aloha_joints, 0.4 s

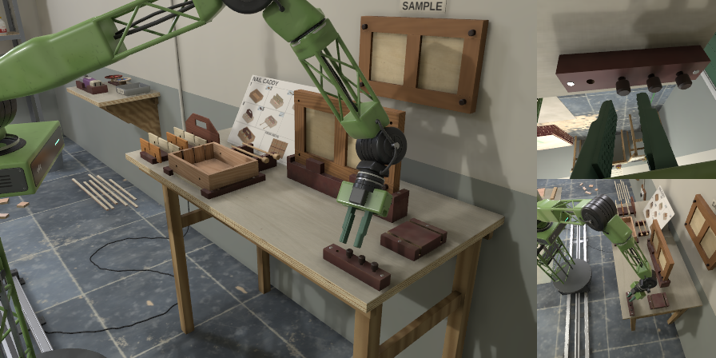R joints 14 66 82 -33 59 -31, 863 -319 60, -43 -37 -82, 65 -76 0, 24. Torso joints 816. Base. Camera 512 -1160 609, 18 90 -39, 98 -21 -3
[0.248, 1.144, 1.423, -0.573, 1.036, -0.544, 0.23, 0.816, 0.000, 0.000, 0.000]

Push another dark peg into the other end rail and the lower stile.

[0.252, 1.161, 1.423, -0.582, 1.020, -0.535, 0.23, 0.816, 0.000, 0.000, 0.000]
